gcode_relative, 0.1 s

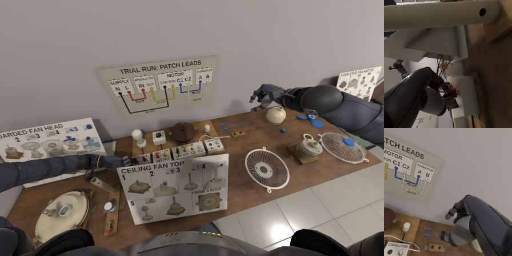R 537 -252 372, 30 26 -92, 95 -1 31, 14, tips 15 26 125, 15 68 126, 7 43 74, -10 40 66, -21 40 59. L 435 313 72, 63 -55 -55, 57 81 -15, 0, tips 13 -40 122, 16 -59 126, 7 -45 63, -10 -43 56, -21 -42 51. Base. Head 0 50. Camera 124 -2 712, 65 0 -76, 0 -100 0

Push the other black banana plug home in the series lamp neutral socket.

T1 G91 G1 X0.0 Y0.0 Z0.0 A0.0 B0.0 C0.0 S14.5
T2 G91 G1 X0.9 Y-0.5 Z-0.1 A-0.2 B0.2 C0.1 S0.0
